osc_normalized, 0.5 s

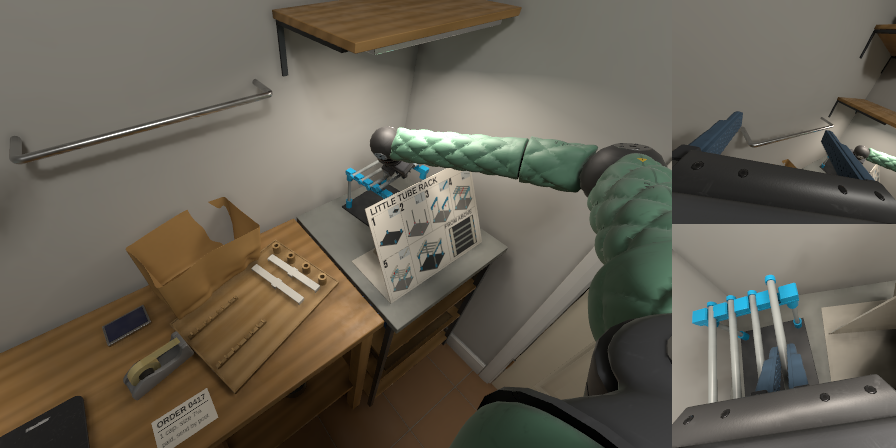R 851 -555 192, 26 -53 -81, -93 -37 -5, 11. L 620 331 680, 91 -40 -7, -39 -92 6, 110. Base. Head -22 45. Camera 137 -30 812, 65 -26 -71, -37 -93 0

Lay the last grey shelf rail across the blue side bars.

[-0.003, 0.001, -0.100, 0.000, 0.000, 0.000, 1.00, 0.001, 0.003, -0.001, 0.000, 0.000, 0.000, -1.00, 0.000, 0.000, 0.000, 0.000, 0.000]
